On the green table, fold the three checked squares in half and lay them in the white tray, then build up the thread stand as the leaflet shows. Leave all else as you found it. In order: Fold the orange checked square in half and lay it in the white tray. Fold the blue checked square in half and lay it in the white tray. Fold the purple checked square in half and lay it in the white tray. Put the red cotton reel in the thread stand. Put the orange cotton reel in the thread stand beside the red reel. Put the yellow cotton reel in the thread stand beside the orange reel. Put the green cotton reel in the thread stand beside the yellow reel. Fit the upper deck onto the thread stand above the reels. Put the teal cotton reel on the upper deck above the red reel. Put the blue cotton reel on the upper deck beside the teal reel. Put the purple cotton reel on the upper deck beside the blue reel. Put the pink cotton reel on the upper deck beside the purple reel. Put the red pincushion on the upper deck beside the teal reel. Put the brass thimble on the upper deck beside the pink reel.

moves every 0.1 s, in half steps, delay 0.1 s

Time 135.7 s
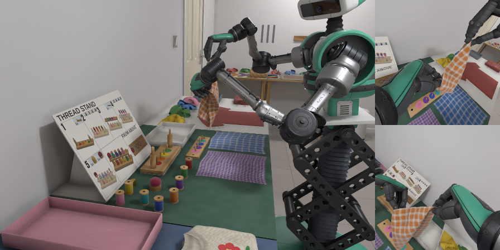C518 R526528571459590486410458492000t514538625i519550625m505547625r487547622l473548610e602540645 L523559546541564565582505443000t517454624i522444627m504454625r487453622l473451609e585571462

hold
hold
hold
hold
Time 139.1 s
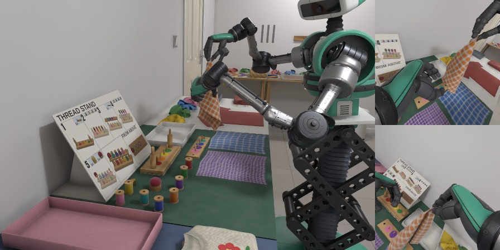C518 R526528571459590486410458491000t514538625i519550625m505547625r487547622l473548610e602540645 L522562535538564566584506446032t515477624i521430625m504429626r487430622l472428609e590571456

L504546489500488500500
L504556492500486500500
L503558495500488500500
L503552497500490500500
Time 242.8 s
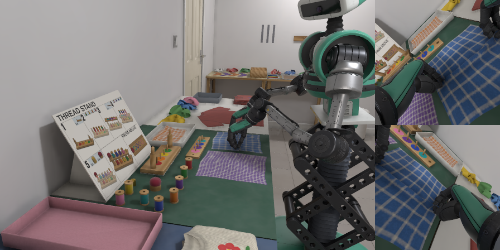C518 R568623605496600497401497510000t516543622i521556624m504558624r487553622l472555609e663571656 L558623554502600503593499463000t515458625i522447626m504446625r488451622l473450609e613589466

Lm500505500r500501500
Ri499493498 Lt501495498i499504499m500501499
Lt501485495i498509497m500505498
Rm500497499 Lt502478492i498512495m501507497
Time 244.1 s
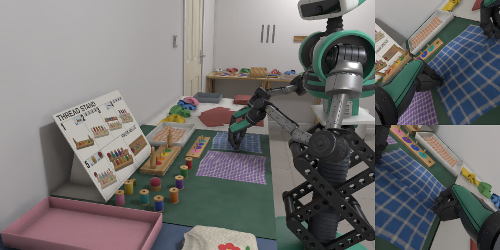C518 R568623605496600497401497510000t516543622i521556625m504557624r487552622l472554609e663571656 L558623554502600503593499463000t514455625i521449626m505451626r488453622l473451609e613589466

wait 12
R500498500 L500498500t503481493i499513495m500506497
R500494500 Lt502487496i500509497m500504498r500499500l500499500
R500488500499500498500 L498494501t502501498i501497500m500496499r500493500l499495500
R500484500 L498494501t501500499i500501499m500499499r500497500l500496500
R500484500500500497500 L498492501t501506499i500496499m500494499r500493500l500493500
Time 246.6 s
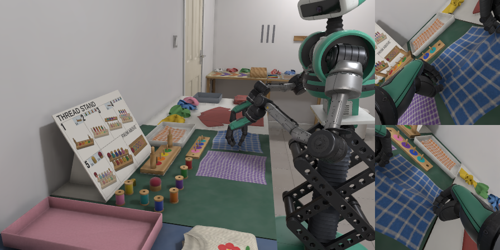C518 R568615605500600496401500510000t516543622i521556625m504556624r487552622l472554609e660571657 L557620554502600503593500463014t515468625i521439625m504439625r488438622l472436609e613589466

R500498500 Lr500489500l500489500
Lr500493500
hold
hold
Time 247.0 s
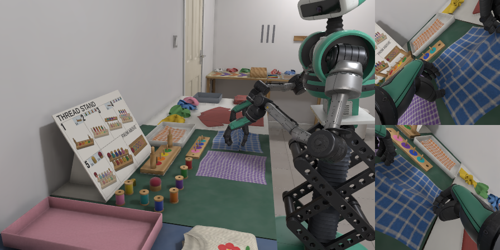C518 R568615605500600496401500511000t516543622i521556625m504556624r487552622l472554609e660570657 L558620554502600503593500463040t515481625i521426625m504425625r488425622l472423609e613589466

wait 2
L500504500t500501500i500499500l500499500
L500510500m500499500r500499500
L498512501
L498512501i500499500l500499500
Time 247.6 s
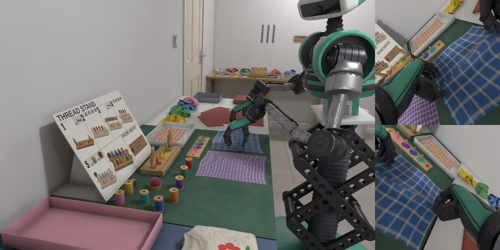C518 R568615605500600496401500511000t516543622i521556625m504556624r487552622l472554609e660570657 L558620554502600503593500463042t515482625i521425625m504425625r488424622l472422609e613589466

L498512501500502500500
L500512500
L500508500
hold
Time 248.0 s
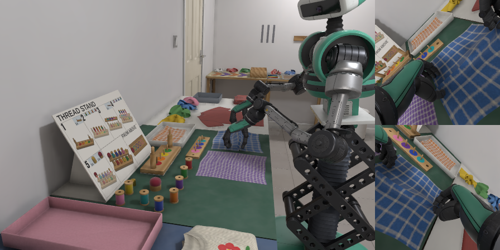C518 R568615605500600496401500511000t516543622i521556625m504556624r487552622l472554609e660570657 L557623555502600503592500462043t515482625i521424625m504424625r488423622l472422609e613589466

hold
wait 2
L500502500
L500504500
L500504500
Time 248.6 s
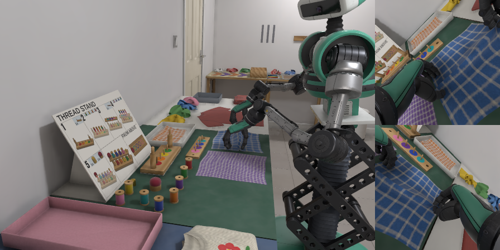C518 R568615605500600496401500511000t516543622i521556625m504556624r487552622l472554609e660570657 L557624555502600503592500462043t515482625i521424625m504424625r488423622l472422609e613589466

L500504500t501501500
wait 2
Lm500499501
L502504499t501497500i499501500m500500501r500505500l500504500
Lt501491499i499504500m500501500r500506500l500505500
L504504499t501486497i500507499m500503499l500505500
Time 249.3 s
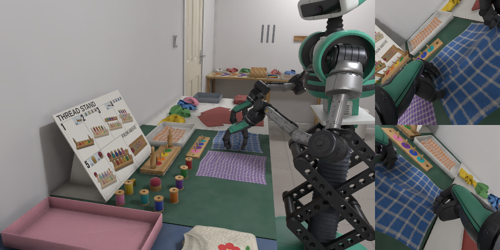C518 R568615605500600496401500511000t516543622i521556625m504556624r487552622l472554609e660570657 L557624555502600503592500462043t515482624i521424625m504424625r488426622l472424609e613589466

Lt501488498i500506499m500504499r500503500l501503500
Lt500491498i500505499m500505499r500503500l501503500
L504504499t500498500i500502500m500504500l500503500
Lt500502501m500504500r500503500l500503500
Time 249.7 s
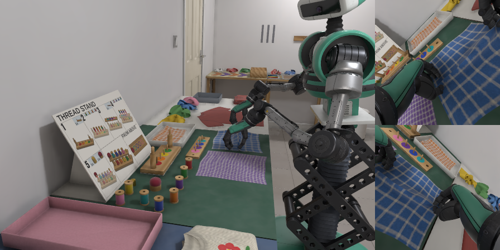C518 R568615605500600496401500511000t516543622i521556625m504556624r487552622l472554609e660570657 L557624555501600503592500462024t516468622i521432624m504426624r488431622l473428609e614589466

Lt500504502i500499501l500503500
L504504499t500504501m500503500r500501500l500501500
Lt499505501i500498501r500498500l500498500
L506504498t499506501i500498501m500502501r500496500l500495500
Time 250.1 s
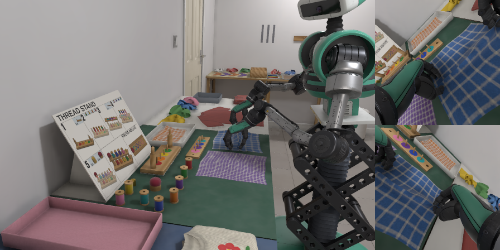C518 R568615605500600496401500511000t516543622i521556625m504556624r487552622l472554609e660570657 L558624555501600504592500462028t516471623i521431625m504427625r488433622l472431610e614589466

Lt500506501i500498500r500495500
L506506498t500503501i500499500m500504500r500498500l500499500
Lt500501500i500501500m500506500
L506504498499500498500i500501500m500507500
hold
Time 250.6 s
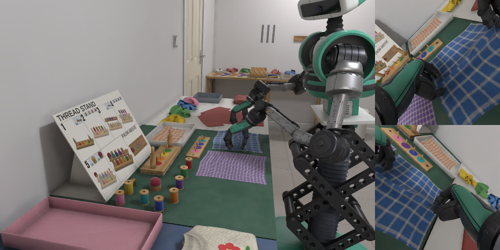C518 R568615605500600496401500511000t516543622i521556625m504556624r487552622l472554609e660570657 L558624554501600504592501462034t515476624i521429626m504425626r488429622l472427610e614589465

Lt500496499i500503499m500503499r500505500l500505500
L506506498t501489498i500506499m500502499
L506504498t501483496i500508498m500504498
Lt501485496i500507498r500502500
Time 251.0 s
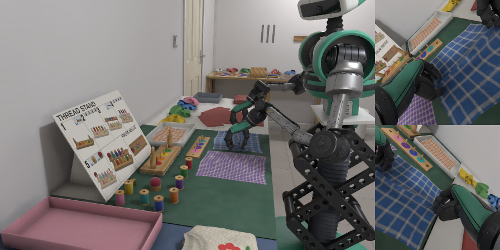C518 R568615605500600496401500511000t516543622i521556625m504556624r487552622l472554609e660570657 L558624554501600503592501462028t515473624i521433625m504427625r488433622l472431610e614589465

Li500505499m500506499r500502500l500501500
L502502499500500500500i500504500m500505500r500503500l500502500
L504502499t500499501i500502501m500504500
Lt500502502r500502500l500503500
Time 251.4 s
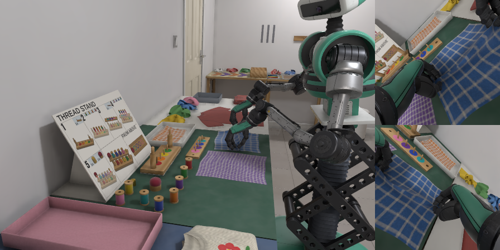C518 R568615605500600496401500511000t516543622i521556625m504556624r487552622l472554609e660570657 L559624554501600503592500462008t516458620i521440623m504431624r488435622l472433610e615589465

Lt499504502i500499500r500502500l500503500
Lt499505502i500499500r500503500l500503500
Lt499505502i500498501l500502500
Lt500504501i500498501m500502500
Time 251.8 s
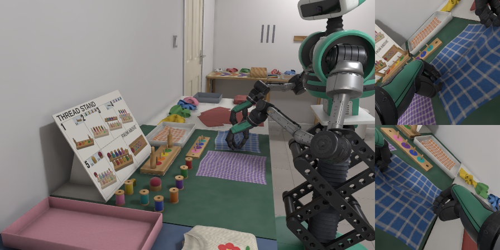C518 R568615605500600496401500511000t516543622i521556625m504556624r487552622l472554609e660570657 L559624554501600503592501462010t516461622i521441624m504432625r488438622l472437610e615589465

Lt500504501
Lr500501500l500501500
L502504499i500499500
hold
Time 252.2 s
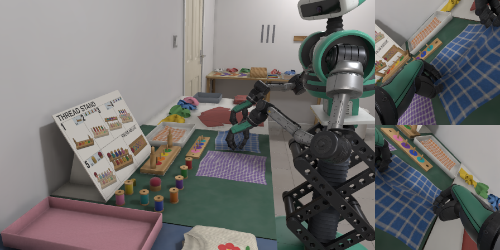C518 R568615605500600496401500511000t516543622i521556625m504556624r487552622l472554609e660570657 L559624554501600503592501462016t515466623i521439625m504432625r488440622l472438610e615589465

L503502497t500503500i500498500r500498500l500498500
Lt500504501m500502501r500495500l501495500
L504502499m500504501
Lt500500501i500501501r500499500l500499500
L504504499t500500501i500499500m500501499
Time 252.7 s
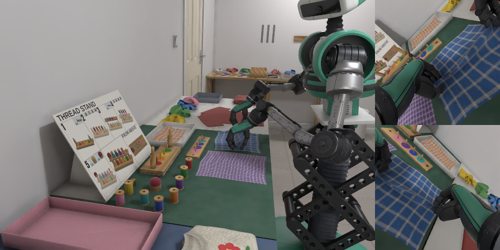C518 R568615605500600496401500511000t516543622i521556625m504556624r487552622l472554609e660570657 L559624554500600503592501462021t515470624i521437625m503432626r488436622l473434610e615589465

L506504498t500493499i500502500m501503499r500504500l500504500
Lt501487496i500506498m501506498r500504500l500504500
Lt502483494i500509497m501506498
Li500507498m500505499
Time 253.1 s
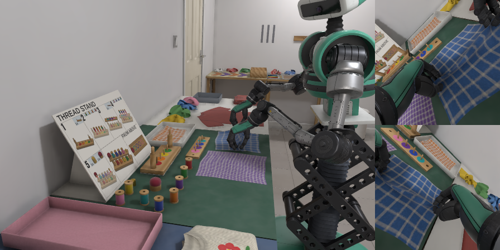C518 R568615605500600496401500510000t516543622i521556625m504556624r487552622l472554609e660570657 L560624554501600503592500462008t516461622i521441624m504435625r488440622l472438610e615589465

hold
Lr500501500l500501500
Li499504499m500502500
L500502500t500493498i499505499r500501500l500502500
Lr500501500
Lm500503499r500501500
Lt501492497i500506498r500502500l500501500
Lm500503499
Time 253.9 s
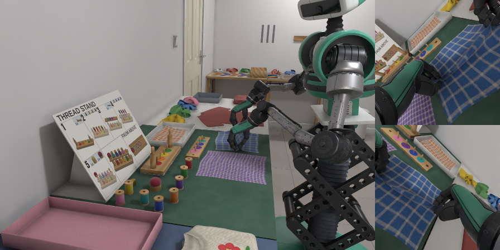C518 R568615605500600496401500511000t516543622i521556625m504556624r487552622l472554609e660570657 L560624554501600503592500462001t516457622i520443624m504439624r488442622l472441610e615589465

L500504500
Lm500502500
L500502500
Ll500501500
Lt501491497i500507498
hold
Lr500501500
Lm500502499
R500500500 Ll501501500
